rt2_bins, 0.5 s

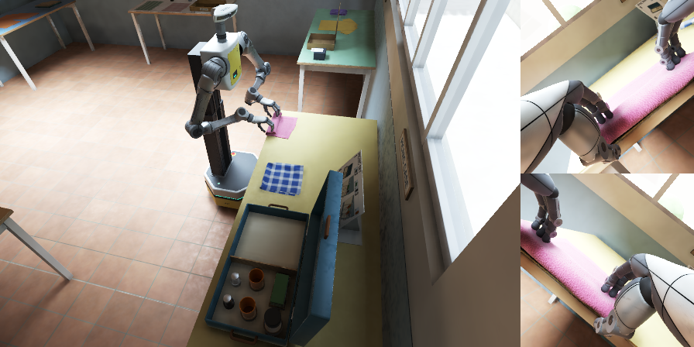R 358 -108 26, 40 7 -91, 90 17 41, 44, tips 14 21 135, 25 81 136, 7 81 135, -11 81 132. L 357 71 26, 41 -7 -91, -90 14 -41, 44, tips 14 -21 134, 25 -81 136, 6 -81 135, -12 -82 132. Base. Camera 819 -1765 1326, -22 67 -71, 96 26 -5

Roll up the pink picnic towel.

0 133 128 128 132 115 128 181 129 134 128 128 123 128 128 123 128 128 122 128 133 128 128 126 114 128 180 129 122 128 128 134 128 128 133 128 128 134 128 128 128 128
